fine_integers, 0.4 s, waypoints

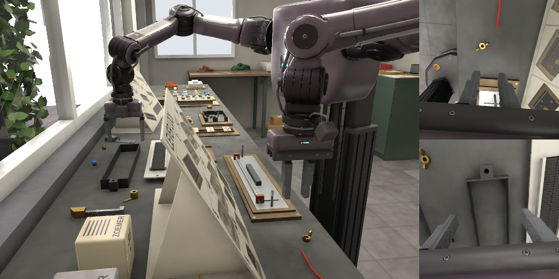R 563 -315 887, 0 1 -100, -92 39 0, 95. L 391 291 910, 0 0 -100, 92 -39 0, 27. Base. Camera 808 706 1191, -46 -84 -30, -88 48 -1
56275,-31541,88681,-17315,26155,87,9513,39096,29117,91045,26191,17339,37,2666,0,0,0

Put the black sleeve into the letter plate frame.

59285,-24403,87535,-17323,26163,80,9513,39148,29205,90990,26180,17339,12,2666,-5,4,-2
